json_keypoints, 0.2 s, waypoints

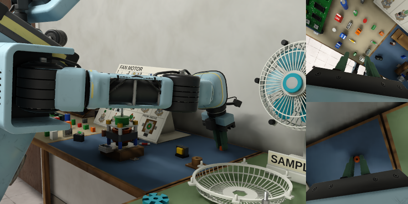R 728 -242 17, 26 -3 -97, -13 -99 0, 17. L 402 330 169, 0 1 -100, 35 -94 0, 47. Base. Camera -249 -971 371, 66 73 -17, 75 -66 1
{"right": {"points": [696.9, -237.7, 133.4, 730.0, -223.3, 17.4, 725.1, -259.9, 17.4]}, "left": {"points": [402.1, 329.7, 288.7, 413.7, 298.7, 168.5, 390.4, 361.8, 168.8]}, "base": [0.0, 0.0, 0.000]}

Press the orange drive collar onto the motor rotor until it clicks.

{"right": {"points": [697.0, -237.9, 133.3, 728.9, -231.9, 17.4, 726.3, -251.7, 17.4]}, "left": {"points": [402.6, 329.9, 288.6, 414.1, 298.9, 168.5, 390.9, 362.0, 168.8]}, "base": [0.4, 0.1, 0.000]}
